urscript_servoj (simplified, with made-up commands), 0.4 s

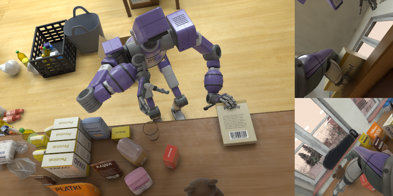R joints 139 41 -73 144 -144 115 -3, 503 -94 372, 86 48 -16, 47 -88 -9, 96, tips 15 -12 123, 21 106 124, 4 106 125, -13 107 122. L joints 32 37 -34 90 -125 -77 145, 505 270 22, 97 16 16, 16 3 -99, 31, tips 15 -25 124, 21 -70 125, 4 -71 125, -13 -71 121. Torso joints 278. Camera 1094 -156 1303, -56 2 -83, 33 92 -20
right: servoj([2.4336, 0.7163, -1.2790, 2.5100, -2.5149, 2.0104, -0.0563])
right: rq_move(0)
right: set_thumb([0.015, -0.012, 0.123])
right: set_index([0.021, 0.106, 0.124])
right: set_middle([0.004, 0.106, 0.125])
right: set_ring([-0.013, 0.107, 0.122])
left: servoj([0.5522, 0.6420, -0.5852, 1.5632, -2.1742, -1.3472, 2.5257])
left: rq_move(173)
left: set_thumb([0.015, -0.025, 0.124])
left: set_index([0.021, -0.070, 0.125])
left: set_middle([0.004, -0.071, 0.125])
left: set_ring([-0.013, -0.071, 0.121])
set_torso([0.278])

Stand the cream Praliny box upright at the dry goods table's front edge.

left: servoj([0.4166, 0.8558, -0.3936, 2.0168, -1.8197, -0.9704, 2.1781])
left: rq_move(214)
left: set_thumb([0.016, -0.041, 0.120])
left: set_index([0.020, -0.062, 0.123])
left: set_middle([0.004, -0.066, 0.124])
left: set_ring([-0.013, -0.069, 0.121])
